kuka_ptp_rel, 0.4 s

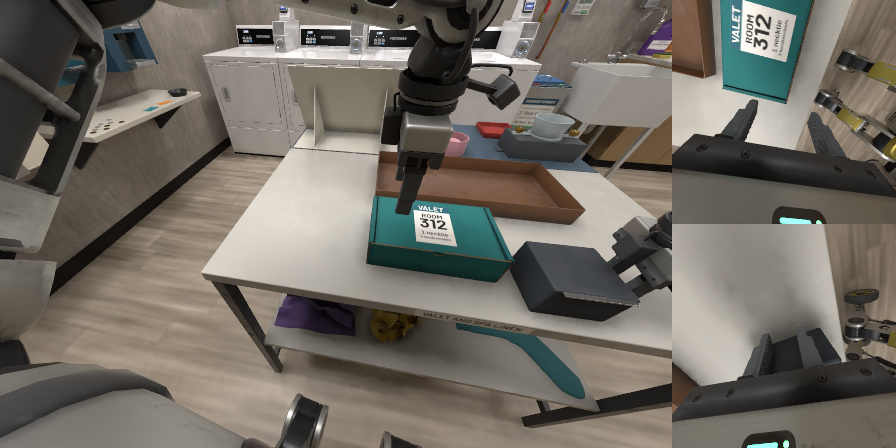R joints 109 58 -123 87 -79 74 114, 476 -372 35, 0 0 -100, -100 0 0, 35. L joints 126 14 -110 92 -59 80 -12, 424 19 197, 7 1 -100, -99 -14 -7, 70. Torso joints 319. Base. Camera 118 25 396, 69 23 -69, 32 -95 0

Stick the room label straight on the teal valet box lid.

R: PTP_REL {A1 0.07, A2 0.39, A3 0.05, A4 -0.40, A5 0.03, A6 0.23, A7 -0.74}
R: GRIP(34.5)
L: PTP_REL {A1 0.01, A2 -0.06, A3 0.01, A4 -0.01, A5 0.01, A6 0.01, A7 0.04}
